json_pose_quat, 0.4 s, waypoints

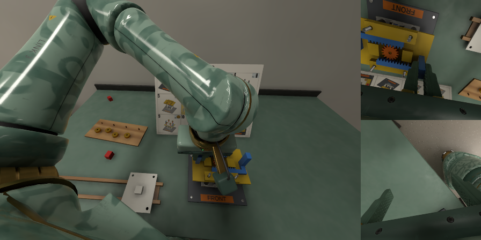R 387 -350 198, 1 0 -100, -100 5 -1, 110. L 349 70 141, 14 7 -99, -43 90 0, 11. Base. Head 29 46. Camera 184 39 446, 61 33 -72, 48 -88 0
{"right": {"position": [0.387, -0.350, 0.198], "rotation": [0.003, -0.690, 0.724, -0.001], "gripper": 0.110}, "left": {"position": [0.349, 0.070, 0.141], "rotation": [0.078, -0.218, 0.973, 0.017], "gripper": 0.011}, "base": [0.000, 0.000, 0.000], "head": [0.499, 0.799]}

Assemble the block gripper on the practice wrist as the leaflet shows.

{"left": {"position": [0.352, 0.071, 0.139], "rotation": [0.020, -0.218, 0.976, 0.006], "gripper": 0.000}, "head": [0.498, 0.800]}
